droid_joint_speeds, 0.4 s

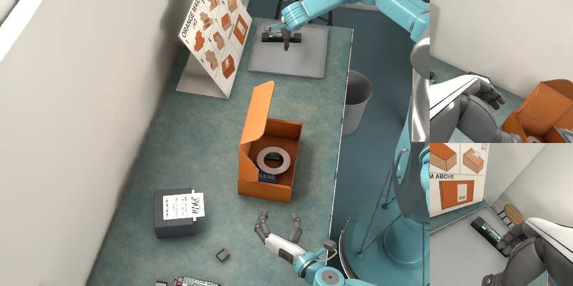R joints 102 52 -92 96 58 -107 119, 559 -391 889, 0 0 -100, 17 -99 -1, 51, tips 15 14 125, 21 80 125, 4 79 125. L joints -31 69 36 112 146 -35 3, 465 343 963, 16 -95 -26, -99 -17 0, 58, tips 15 -10 124, 22 -84 126, 5 -84 125. Torso joints 206. Base. Camera 429 959 2114, 18 -57 -80, -97 -24 -5

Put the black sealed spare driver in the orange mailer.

[-0.09, 0.12, -0.06, -0.54, -0.14, 0.46, -0.44, 0.47, 0.000, 0.000, 0.000, 0.000, 0.000, 0.000, 0.000, 0.000, 0.000, 0.01, 0.00, -0.01, -0.01, 0.00, 0.00, -0.01, 0.39, 0.000, 0.000, 0.000, 0.000, 0.000, 0.000, 0.000, 0.000, 0.000, 0.002, 0.000, 0.000, 0.000]
